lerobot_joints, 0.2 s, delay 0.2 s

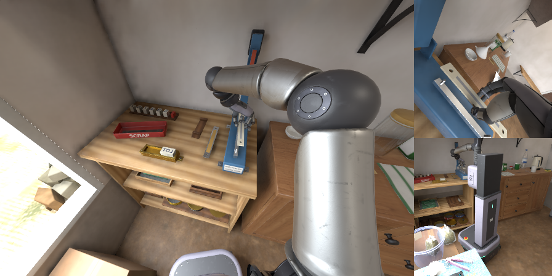R joints 141 8 24 76 -52 -97 134, 518 -191 936, 0 -3 -100, -30 -95 3, 18, tips 12 25 104, 20 55 105, 6 55 105, -8 36 47. Torso joints 608. Base. Head -7 46. Camera 130 -11 1282, 69 -8 -72, -12 -99 0
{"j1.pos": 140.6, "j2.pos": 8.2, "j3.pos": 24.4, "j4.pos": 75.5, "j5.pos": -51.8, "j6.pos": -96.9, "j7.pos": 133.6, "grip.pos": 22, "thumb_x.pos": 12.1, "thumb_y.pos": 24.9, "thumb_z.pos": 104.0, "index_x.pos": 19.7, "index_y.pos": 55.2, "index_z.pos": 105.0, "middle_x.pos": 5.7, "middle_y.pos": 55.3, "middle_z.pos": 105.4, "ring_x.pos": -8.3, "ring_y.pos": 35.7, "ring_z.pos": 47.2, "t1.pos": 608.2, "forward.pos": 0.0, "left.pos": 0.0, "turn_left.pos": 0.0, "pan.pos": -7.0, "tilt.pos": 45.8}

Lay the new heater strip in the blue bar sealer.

{"j1.pos": 140.5, "j2.pos": 8.2, "j3.pos": 24.4, "j4.pos": 75.5, "j5.pos": -51.8, "j6.pos": -97.0, "j7.pos": 133.6, "grip.pos": 4, "thumb_x.pos": 13.2, "thumb_y.pos": 34.4, "thumb_z.pos": 101.3, "index_x.pos": 19.2, "index_y.pos": 51.0, "index_z.pos": 104.0, "middle_x.pos": 5.4, "middle_y.pos": 50.9, "middle_z.pos": 104.0, "ring_x.pos": -8.3, "ring_y.pos": 35.3, "ring_z.pos": 47.2, "t1.pos": 608.2, "forward.pos": 0.4, "left.pos": -0.2, "turn_left.pos": -0.5, "pan.pos": -7.0, "tilt.pos": 45.8}
